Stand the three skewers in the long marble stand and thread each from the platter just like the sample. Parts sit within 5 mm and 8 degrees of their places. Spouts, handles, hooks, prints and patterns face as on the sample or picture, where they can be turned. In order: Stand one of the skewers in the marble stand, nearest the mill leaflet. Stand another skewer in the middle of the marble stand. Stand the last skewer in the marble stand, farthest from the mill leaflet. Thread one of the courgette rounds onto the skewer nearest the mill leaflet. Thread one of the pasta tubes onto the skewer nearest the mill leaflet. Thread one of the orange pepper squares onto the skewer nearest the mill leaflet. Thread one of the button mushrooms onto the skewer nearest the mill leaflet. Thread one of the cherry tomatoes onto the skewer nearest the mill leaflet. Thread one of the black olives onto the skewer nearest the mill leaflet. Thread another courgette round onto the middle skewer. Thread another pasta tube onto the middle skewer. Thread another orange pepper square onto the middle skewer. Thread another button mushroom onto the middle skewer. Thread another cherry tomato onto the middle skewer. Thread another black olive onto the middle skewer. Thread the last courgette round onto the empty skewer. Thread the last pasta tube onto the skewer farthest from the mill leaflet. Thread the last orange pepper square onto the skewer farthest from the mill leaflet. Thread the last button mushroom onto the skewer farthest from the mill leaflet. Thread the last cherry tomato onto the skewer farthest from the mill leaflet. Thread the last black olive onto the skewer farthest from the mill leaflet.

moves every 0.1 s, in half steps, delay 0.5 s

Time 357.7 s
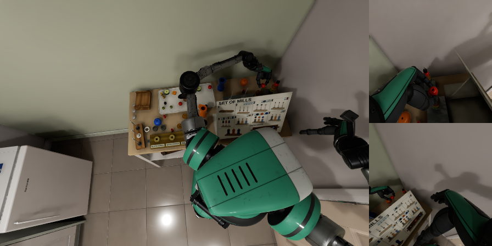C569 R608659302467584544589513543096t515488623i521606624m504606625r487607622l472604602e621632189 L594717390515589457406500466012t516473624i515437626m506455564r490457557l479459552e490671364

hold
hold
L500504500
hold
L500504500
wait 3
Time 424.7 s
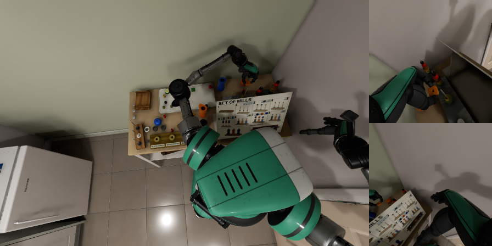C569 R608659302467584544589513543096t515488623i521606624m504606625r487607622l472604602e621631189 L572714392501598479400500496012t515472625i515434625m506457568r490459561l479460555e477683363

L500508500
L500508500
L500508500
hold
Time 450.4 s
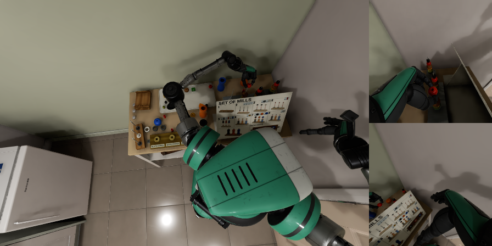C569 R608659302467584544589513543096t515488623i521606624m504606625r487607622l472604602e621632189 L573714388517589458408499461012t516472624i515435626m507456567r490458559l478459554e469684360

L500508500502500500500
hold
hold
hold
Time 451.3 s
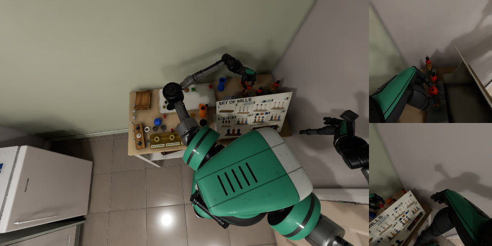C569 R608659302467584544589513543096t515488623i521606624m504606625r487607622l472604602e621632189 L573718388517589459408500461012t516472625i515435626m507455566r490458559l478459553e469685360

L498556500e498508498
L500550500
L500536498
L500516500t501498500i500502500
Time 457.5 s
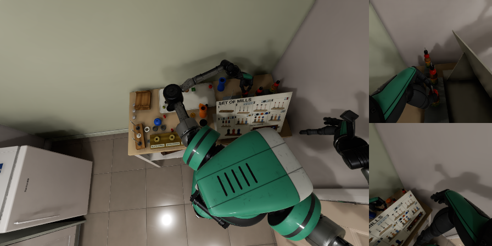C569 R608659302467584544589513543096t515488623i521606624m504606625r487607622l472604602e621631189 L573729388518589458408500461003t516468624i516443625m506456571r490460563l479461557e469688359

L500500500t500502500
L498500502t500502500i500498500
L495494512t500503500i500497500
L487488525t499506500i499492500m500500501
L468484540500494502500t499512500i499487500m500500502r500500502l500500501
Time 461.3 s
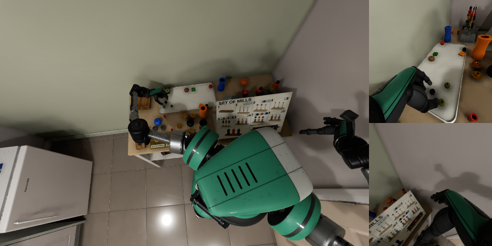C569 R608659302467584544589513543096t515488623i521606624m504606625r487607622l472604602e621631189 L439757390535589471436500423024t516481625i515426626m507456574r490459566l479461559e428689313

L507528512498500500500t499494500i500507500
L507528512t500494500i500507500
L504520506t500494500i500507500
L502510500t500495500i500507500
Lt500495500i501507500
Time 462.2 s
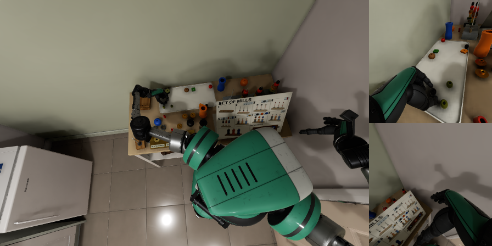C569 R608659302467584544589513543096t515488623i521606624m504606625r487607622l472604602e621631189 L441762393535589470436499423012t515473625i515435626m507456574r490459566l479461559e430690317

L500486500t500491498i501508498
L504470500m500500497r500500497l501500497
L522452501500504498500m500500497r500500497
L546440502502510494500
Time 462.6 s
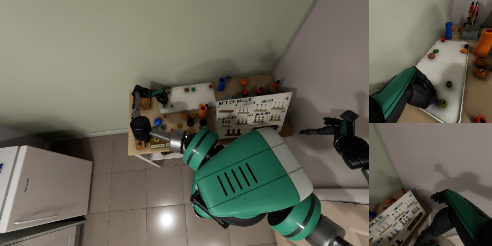C569 R608659302467584544589513543096t515488623i521606624m504606625r487607622l472604602e621631189 L441762392535589470436499423007t515471625i516440627m507456574r490459566l479461559e430690317

L572444505502514490500t501493498m500500498r500499498l500499498
L590454506502514490500
L600460507504514490500
L602460507504514492500
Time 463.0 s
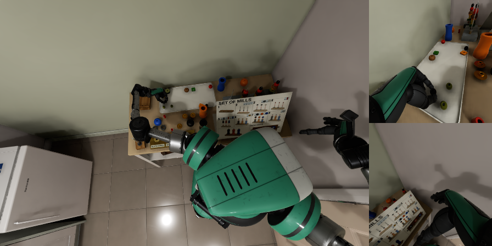C569 R608659302467584544589513543096t515488623i521606624m504606625r487607622l472604602e621631189 L441758392535589470436499423006t515469625i515440626m507456570r490459562l479461557e429690316

L602458507504514494500e505502514
L600458507504512496500e505506512
L602458507506510496500e507500518
L602456507506508498500e509494526
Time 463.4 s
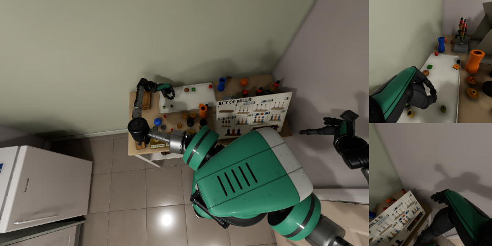C569 R608659302467584544589513543096t515488623i521606624m504606625r487607622l472604602e621631189 L457747394537587468429505430006t515469625i515441627m507456568r490459560l479460555e429688314

L600458505504508500500
L602460505504508500500
L604460503504506502500
L602460503504506502500
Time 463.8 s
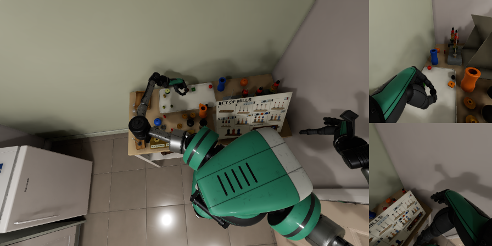C569 R608658302467584544589513543096t515488623i521606624m504606625r487607622l472604602e621631189 L479738395537587467423509437006t515469625i515441627m507456568r490458560l479460554e429688317

L602462501504506504500
L604464501502508504500
L606464499500508504500
L606466497500506506500
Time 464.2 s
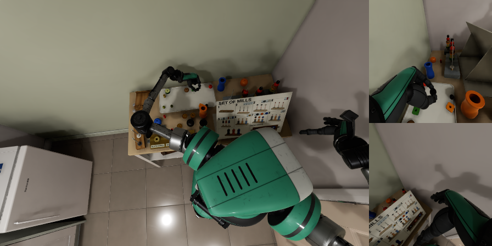C569 R608659302467584544589513543096t515488623i521606624m504606625r487607622l472604602e621631189 L501730397535588468419511443006t515469625i515441627m507456568r490458560l479460554e432686323

L606470495500506506500
L608472491498508506500t502493499
L608476489496510504500
L608480487496510504500e571484557
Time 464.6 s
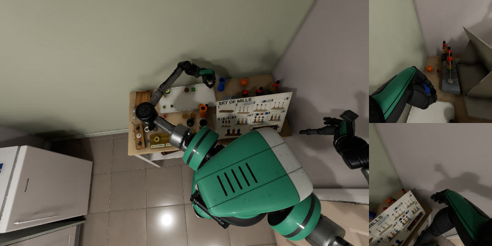C569 R608659302467584544590513543096t515488623i521606624m504606625r487607622l472604602e621631189 L523722398531590468416510447006t515469625i515441627m507456568r490458560l479460554e437684333

L601486485494510504500e574482551
L593488484494510504500e572484543
L569494487494508502500
L544494492496506500500
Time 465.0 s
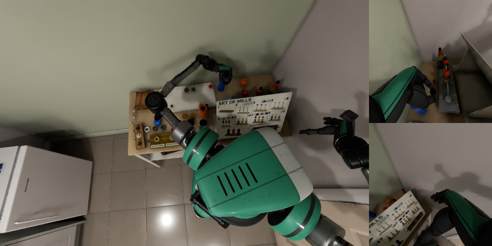C569 R608659302467584544590513543096t515488623i521606624m504606625r487607622l472604602e621631189 L549715396524590464412504453006t515470625i516441626m507456568r490458560l479460554e452682350

L520496495
hold
hold
hold
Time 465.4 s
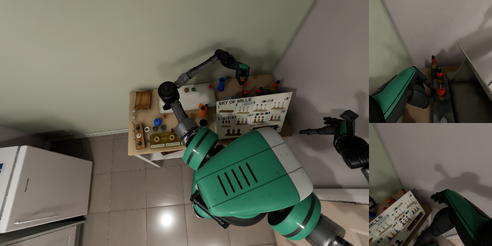C569 R608659302467584544590513543096t515488623i521606624m504606625r487607622l472604602e621631189 L567713393518589459409500459006t516470625i516441626m507456568r490458560l479460554e464679357

hold
hold
hold
hold
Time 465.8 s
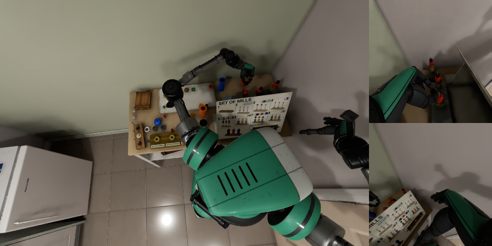C569 R608659302467584544589513543096t515488623i521606624m504606625r487607622l472604602e621631189 L571712393518589458408499461006t516470625i516441626m507456568r490458560l479460554e469679360

L504502492t500490498i501509497m500500499
L509504486t500490497i501510497m500500498r499500499l500499499
L511504481i502510497r499499498
L511504483m500500498l500499498
L508508490t501491498
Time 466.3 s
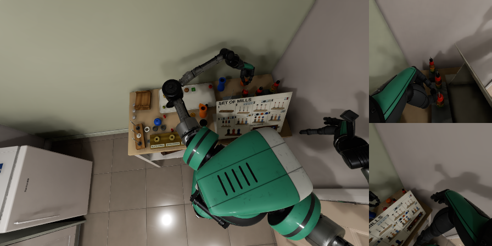C569 R608659302467584544589513543096t515488623i521606624m504606625r487607622l472604602e621631189 L571713393518589458408500461006t516470625i516441626m507456568r490458560l479460554e469679360

L502512496
L500514500
L500514500
L500512500
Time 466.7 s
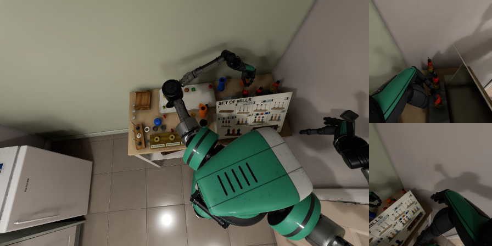C569 R608659302467584544589513543096t515488623i521606624m504606625r487607622l472604602e621631189 L573713389518589458408500461006t515469625i516441626m507456566r490458558l478459553e469679360

L500512500
hold
hold
hold
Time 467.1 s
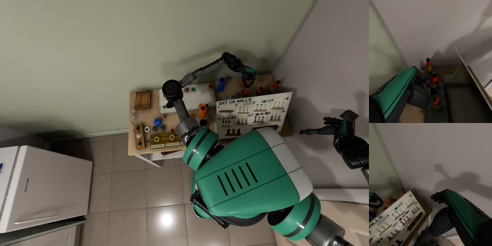C569 R608659302467584544589513543096t515488623i521606624m504606625r487607622l472604602e621631189 L573716389518589458408500461006t515469625i516441626m507456565r490458558l478459552e469680360

L500504498m500500499r500500499
L500508498t502490497
L498514500
L498518500
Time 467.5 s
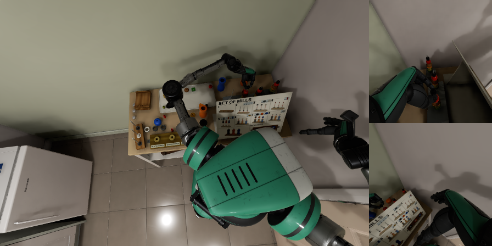C569 R608659302467584544589513543096t515488623i521606624m504606625r487607622l472604602e621631189 L573718389518589458408500461006t515469625i516441626m507456565r490458558l478459552e469680360

L500522500
L500524500
L500526500
L498526498
L500516498
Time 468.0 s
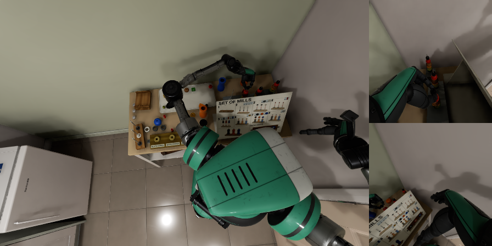C569 R608659302467584544589513543096t515488623i521606624m504606625r487607622l472604602e621631189 L573720389518589458408500461005t516469625i516441626m507456565r490458557l478459552e469681360

L500506500502500502500
L500506500
hold
hold
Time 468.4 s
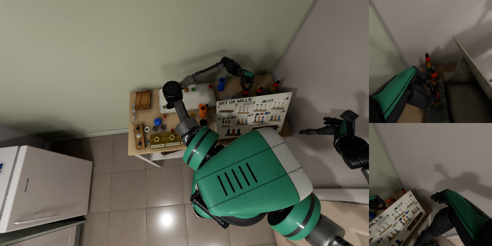C569 R608659302467584544589513543096t515488623i521606624m504606625r487607622l472604602e621631189 L573724389518589458408500461005t517469625i516441626m507456565r490458557l478459552e469682360

L498502500t499493499i500508498
L500500498t500498499i500503499
L500500498t500501500i500499500
L500500502i501498500
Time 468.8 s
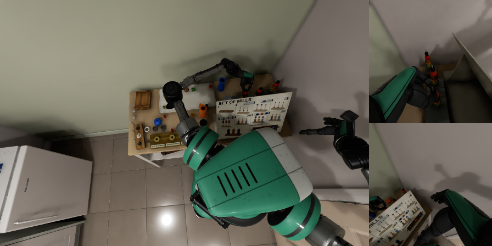C569 R608659302467584544589513543096t515488623i521606624m504606625r487607622l472604602e621631189 L573726389517589459408500461005t517469625i516441626m507456565r490458557l478459552e469683360

L495494512t500501500i500498500
L487488525t500502500i500498500
L468488542500492500500t500506499i499493499m500500502r500501501l500501501e492490496
L446494552500484502500t499510500i499488499r500500503l500500503
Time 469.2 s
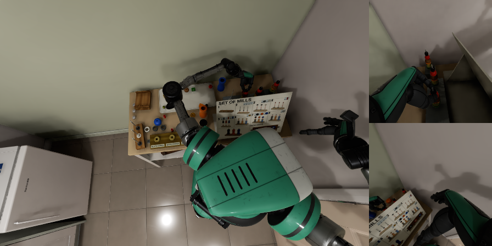C569 R608659302467584544589513543096t515488623i521606624m504606625r487607622l472604602e621631189 L573726388517589458408499461006t516470625i516441626m507456565r490458557l478459552e469683360

L422506552500476504500t499514500i499485499m500503504r500500504l501502505
L406520542500470504500t499516500i500484500m499501506r500501503l501501504
L397524531500468504500t499510500i500489500m499500506r500500502l500500502
L395522523500468502500t500504500m500498505r500500502l500500502
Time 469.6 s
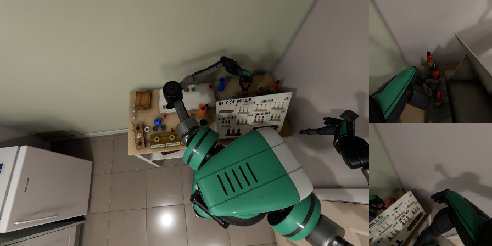C569 R608659302467584544589513543096t515488623i521606624m504606625r487607622l472604602e621631189 L569724393517589459409499459011t517473625i516437626m507456565r490458558l478459552e468682359

L393518519502468500500m500499503r500500502
L393518515502468500500t500499500r500500502l501501502
L392518511502468498500r500500502
L392518509502468498500
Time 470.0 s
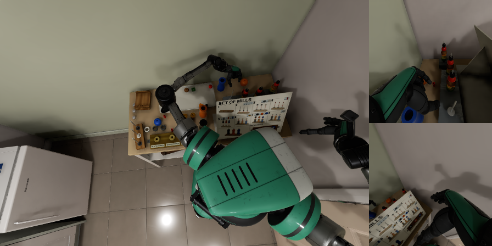C569 R608659302467584544589513543096t515488623i521606624m504606625r487607622l472604602e621631189 L551727403523590463419497441036t515489625i515419626m506457571r490459562l478460557e456683352

L392516507502470498500r500501501
L392516507500470498500r500501501e457508432
L392518505500470498500e463512432
L392520505502470498500
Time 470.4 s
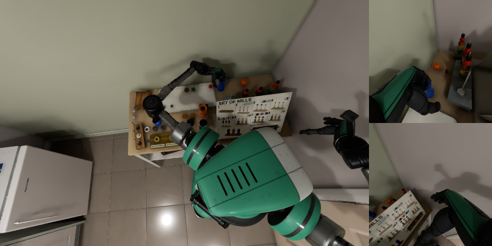C569 R608659302467584544589513543096t515488623i521606624m504606625r487607622l472604602e621631189 L528732406532590471436498424037t515489625i515417625m506456574r490459564l479461559e442684339

L392520505502470498500
L392522505500470498500
L394522507500470498500
L394524509500468498500
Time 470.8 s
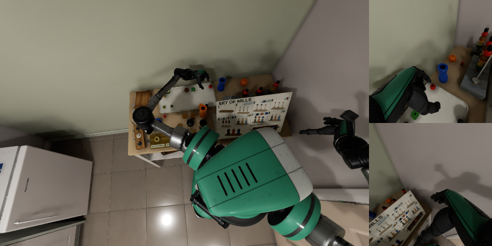C569 R608659302467584544589513543096t515488623i521606624m504606625r487607622l472604602e621631189 L508735408539590479452500412037t515489625i515417625m506456574r490459566l479461559e434685328

L396528509500468498500
L396530511498470500500
L396532513498470502500
L401532517498470502500e500508492
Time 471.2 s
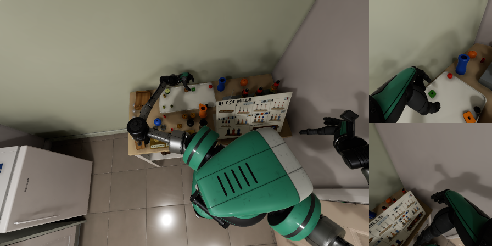C569 R608659302467584544589513543096t515488623i521606624m504606625r487607622l472604602e621631189 L485739409544589489473501404037t515489625i515417625m506456574r490460566l479461559e428686314

Re500502500 L407536518498470502500e500510498
L419540518498474504500
L449534512500484502500
L476534503500492502500
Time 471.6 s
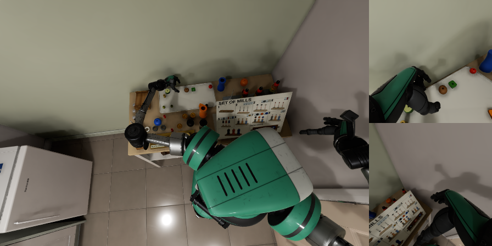C569 R608659302467584544589513543096t515488623i521606624m504606625r487607622l472604602e621631189 L463745411546589499495501400037t515489625i515417625m506456574r490460566l479461559e427686307

L494518502
hold
hold
hold
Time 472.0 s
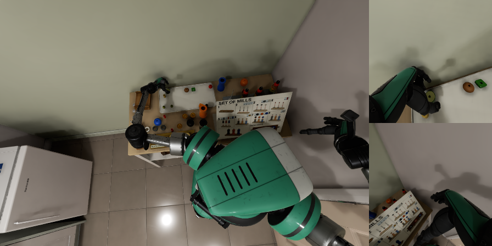C569 R608658302467584544589513543096t515488623i521606624m504606625r487607622l472604602e621631188 L444753415545589507515500401037t515489625i515417625m506456574r490460566l479461559e427688306

hold
hold
hold
L500504500t500496500i500505500
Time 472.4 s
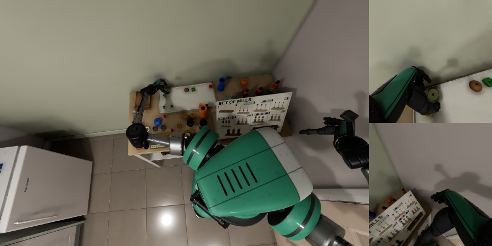C569 R608659302467584544589513543096t515488623i521606624m504606625r487607622l472604602e621631189 L442757415544589508517500402037t515489625i515417625m506456574r490460566l479461559e427689307

L500510498
L500516498t500496500i500505500
L498520500500498500500t500496500i500504500
L500520500t500496500
L500518500t500499500
Lt500496499i500506499m500500498r500500498l500500499
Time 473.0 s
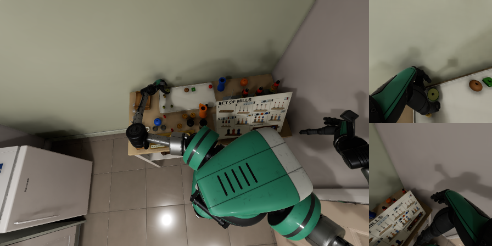C569 R608659302467584544589513543096t515488623i521606624m504606625r487607622l472604602e621631189 L442757415544590507517500401034t515488625i515420626m506456574r490460566l479461559e427689307

L500502500t500499500i500502500m501500500r500500501l500500501
Lt500495499i500505499m500500499r500500499l500500499
Lt500501500i500498500m500500501r500500501l500500501
Lt500498500i500502500
